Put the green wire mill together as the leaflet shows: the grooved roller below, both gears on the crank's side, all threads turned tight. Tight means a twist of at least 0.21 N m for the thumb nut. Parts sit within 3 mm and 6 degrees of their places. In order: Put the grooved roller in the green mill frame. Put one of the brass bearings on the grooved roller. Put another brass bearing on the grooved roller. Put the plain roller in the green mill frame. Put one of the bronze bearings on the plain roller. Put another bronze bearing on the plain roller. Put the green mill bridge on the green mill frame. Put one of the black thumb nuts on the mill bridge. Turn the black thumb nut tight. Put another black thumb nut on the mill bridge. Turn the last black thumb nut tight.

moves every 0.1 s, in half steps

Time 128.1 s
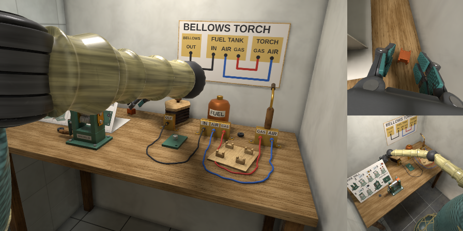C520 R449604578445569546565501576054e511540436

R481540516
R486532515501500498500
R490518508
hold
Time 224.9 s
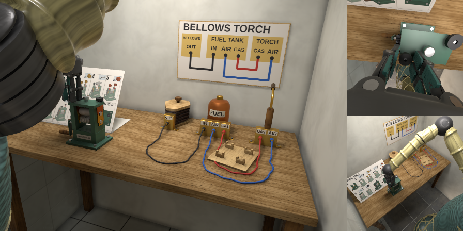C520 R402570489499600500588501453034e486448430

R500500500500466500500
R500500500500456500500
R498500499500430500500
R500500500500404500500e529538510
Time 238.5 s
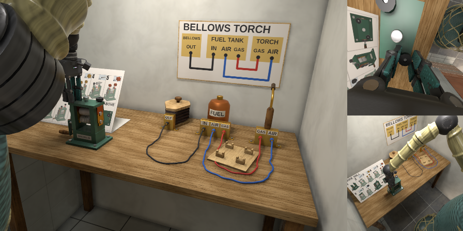C520 R402571489499600500453500412027e463432424

R498496499498510499507
R498498499500464500500
R500500500500424500500
R502502501500400500500
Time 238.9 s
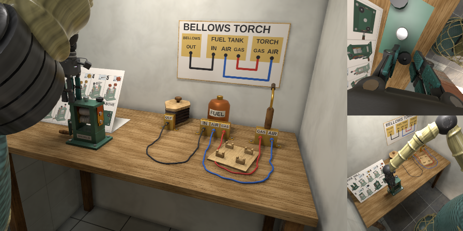C520 R402570489499600500487500401034e467434425

R502500501500392500500
R500500500500390500500
R500500500500390500500
R500502500502390501500
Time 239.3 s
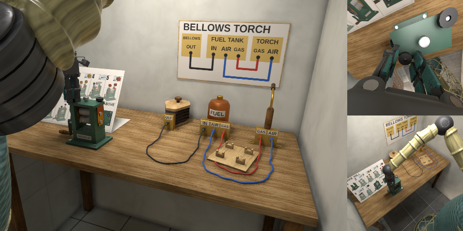C520 R402570489499600499564500424034e482445429

R500502500502390501500
R498500499500396500500
R498500499500422500500
R500500500500448500500
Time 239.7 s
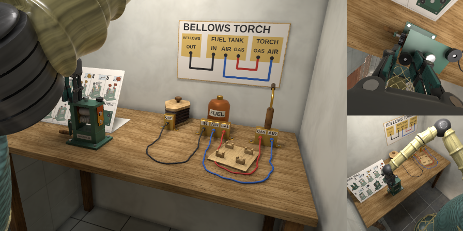C520 R402571489499600500598500481034e491455431

R500500500500462500500
R498500499502466501500
R498500499502464501500
R500500500500460500500
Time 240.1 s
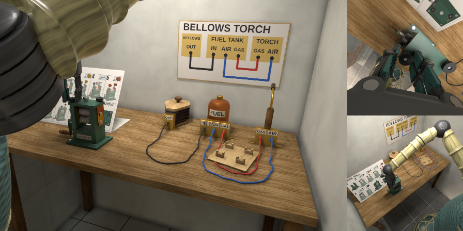C520 R402570489499600500600501509034e494458432

R500500500500438500500
R500500500500412500500
R500502500500400500500
R500500500500396500500
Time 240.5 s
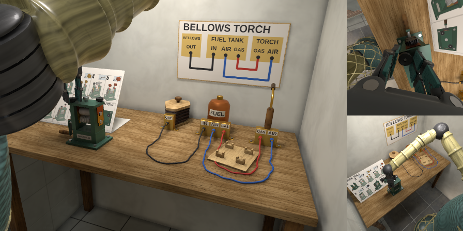C520 R402571489499600499573501568034e498465434

R498500499500396500500
R498500499502396501500
R500500500502414501500
R500500500500446500500
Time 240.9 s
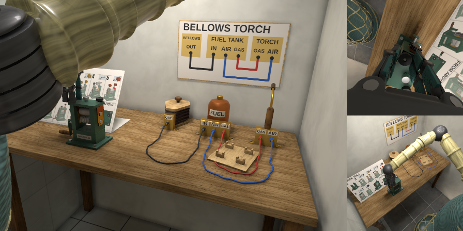C520 R402570489499600500513500599034e502472435

R500502500500464500500
R497500501501464498500
R500498500501472498500
R500498500500486500500
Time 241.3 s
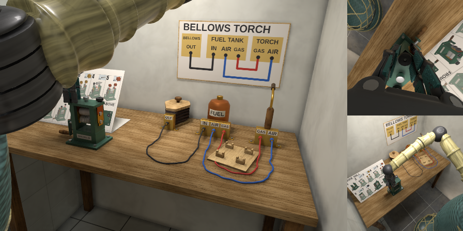C520 R402571489500600500491500600034e503474435

R500500500
hold
R498500499500502500485
R498500499500516500500
